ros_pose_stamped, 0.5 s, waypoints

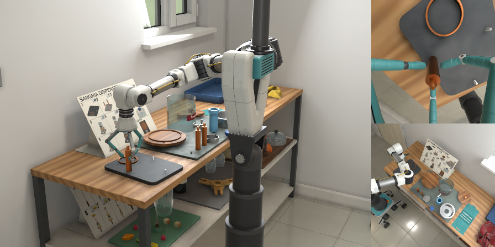R 541 -56 55, 0 0 -100, -94 -35 0, 33, tips 0 -23 167, 20 12 168, -20 11 168. Base. Camera -539 1436 846, 45 -83 -32, -88 -48 -1
pose: {position: {x: 0.5408, y: -0.0556, z: 0.0548}, orientation: {x: -0.822, y: 0.569, z: 0.000, w: 0.000}}
gripper: {position: 0.0334}
thumb: {thumb_x: 0.0000, thumb_y: -0.0231, thumb_z: 0.1671}
index: {index_x: 0.0204, index_y: 0.0117, index_z: 0.1675}
middle: {middle_x: -0.0198, middle_y: 0.0111, middle_z: 0.1675}
base: {forward: 0.0000, left: 0.0000, turn_left: 0.000}

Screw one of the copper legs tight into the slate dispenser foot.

pose: {position: {x: 0.5408, y: -0.0551, z: 0.0544}, orientation: {x: -0.830, y: 0.558, z: 0.001, w: 0.000}}
gripper: {position: 0.0244}
thumb: {thumb_x: 0.0000, thumb_y: -0.0191, thumb_z: 0.1671}
index: {index_x: 0.0164, index_y: 0.0097, index_z: 0.1675}
middle: {middle_x: -0.0148, middle_y: 0.0091, middle_z: 0.1675}
